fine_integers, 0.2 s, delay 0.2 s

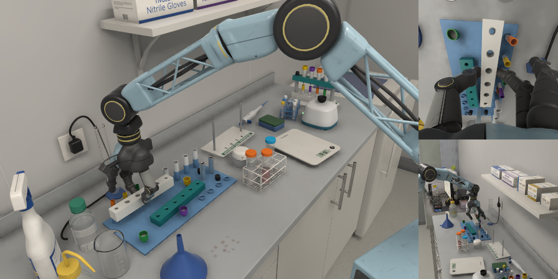R 675 507 984, 0 0 -100, 95 32 0, 25, tips 0 -25 175, 30 94 176, 0 24 178, -30 94 176. Base. Camera -105 710 1592, 76 -43 -50, -52 -85 -5
67546,50669,98380,-18351,-25474,-42,2523,0,-2487,17513,3034,9401,17623,0,2366,17756,-3034,9443,17627,0,0,0

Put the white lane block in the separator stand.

62817,47420,101840,-18682,-25080,-149,1057,0,-138,16576,3034,9412,17613,0,-1233,16021,-3034,9411,17580,9,0,0
